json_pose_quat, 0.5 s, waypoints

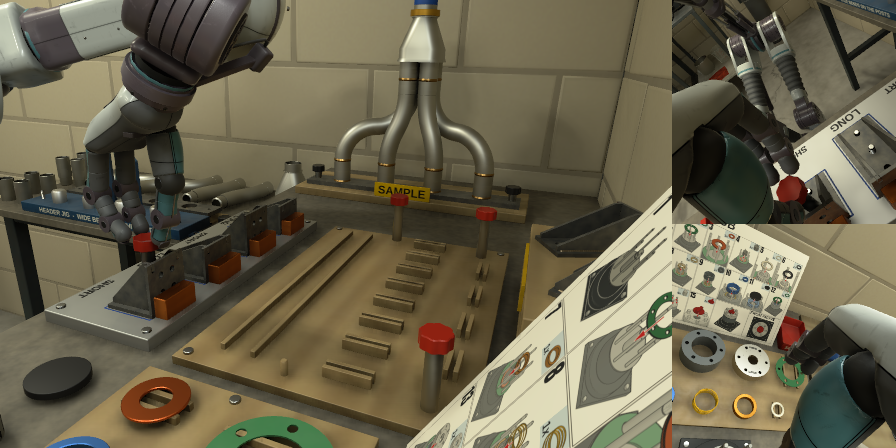R 774 -60 322, 0 0 -100, 100 -1 0, 119, tips 21 -14 152, 30 130 154, 6 130 155. L 645 252 105, 0 1 -100, 96 28 1, 25, tips 22 -33 153, 34 -79 154, 9 -79 154. Base. Camera 1165 32 295, -66 68 -33, 71 70 2
{"right": {"position": [0.774, -0.060, 0.322], "rotation": [0.001, -0.711, -0.703, -0.001], "gripper": 0.119, "thumb": [0.021, -0.014, 0.152], "index": [0.030, 0.130, 0.154], "middle": [0.006, 0.130, 0.155]}, "left": {"position": [0.645, 0.252, 0.105], "rotation": [0.002, -0.598, -0.801, -0.005], "gripper": 0.025, "thumb": [0.022, -0.033, 0.153], "index": [0.034, -0.079, 0.154], "middle": [0.009, -0.079, 0.154]}, "base": [0.000, 0.000, 0.000]}

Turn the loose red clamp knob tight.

{"left": {"position": [0.644, 0.253, 0.105], "rotation": [0.000, -0.117, -0.993, -0.001], "gripper": 0.037, "thumb": [0.022, -0.030, 0.153], "index": [0.034, -0.087, 0.154], "middle": [0.009, -0.087, 0.155]}}
